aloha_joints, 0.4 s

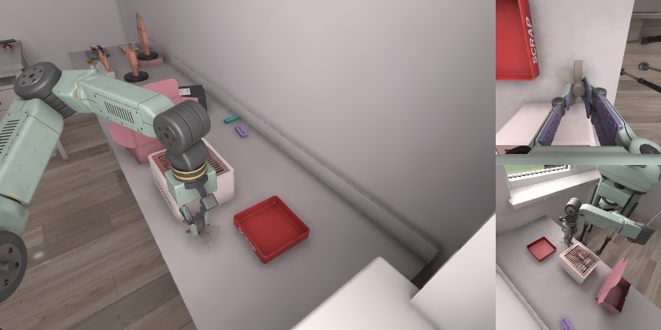R joints -52 110 73 126 64 91 23, 570 -97 63, 0 0 -100, -99 17 0, 20. Torso joints 518. Camera 391 -431 534, 54 54 -64, 72 -69 2
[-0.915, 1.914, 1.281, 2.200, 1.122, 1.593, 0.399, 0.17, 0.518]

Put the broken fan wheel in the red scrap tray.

[-0.730, 1.916, 1.295, 1.957, 1.141, 1.686, 0.440, 0.00, 0.517]
